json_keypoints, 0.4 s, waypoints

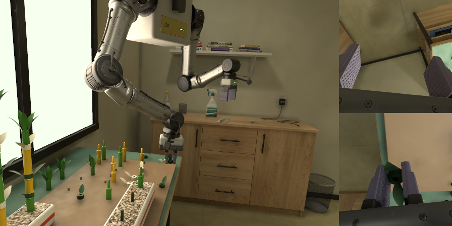R 224 -175 74, 0 0 -100, -79 -61 0, 20. L 273 264 309, 0 0 -100, 0 -100 0, 94. Base. Camera 758 -923 441, -58 79 -18, 80 60 4
{"right": {"points": [224.3, -174.7, 194.3, 240.1, -162.6, 74.3, 208.4, -187.0, 74.4]}, "left": {"points": [273.2, 263.8, 429.0, 273.1, 206.7, 309.0, 273.1, 320.7, 309.0]}, "base": [0.0, 0.0, 0.000]}

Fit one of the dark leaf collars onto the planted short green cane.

{"right": {"points": [257.2, -318.0, 264.1, 265.0, -311.7, 144.1, 249.2, -324.2, 144.1]}, "left": {"points": [273.3, 263.5, 428.8, 273.3, 206.5, 308.7, 273.3, 320.5, 308.8]}}
